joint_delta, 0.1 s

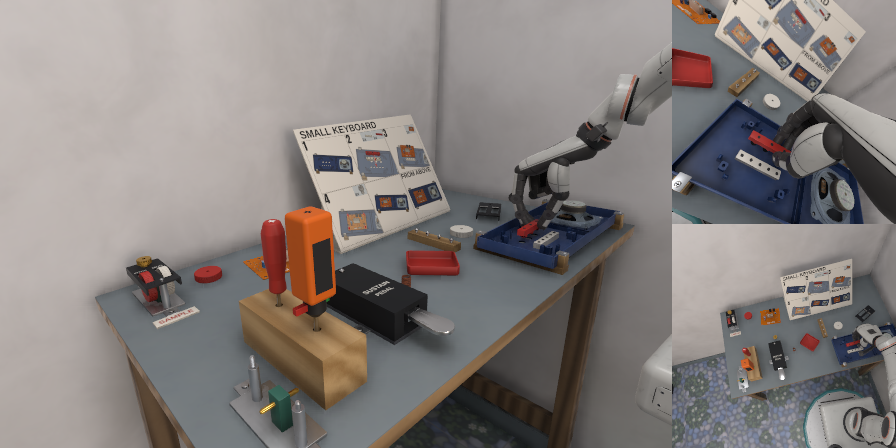R joints 26 -8 136 39 32 -76, 493 -102 53, -1 5 -100, 100 8 0, 11, tips 21 50 176, 34 82 178, 9 83 178, -14 60 80, -31 59 72. Torso joints 441. Camera 55 762 364, 77 -55 -33, -59 -80 -4

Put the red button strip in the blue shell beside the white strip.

R498500515543477471489t502515495i499492498m500493497r500500500l501500500
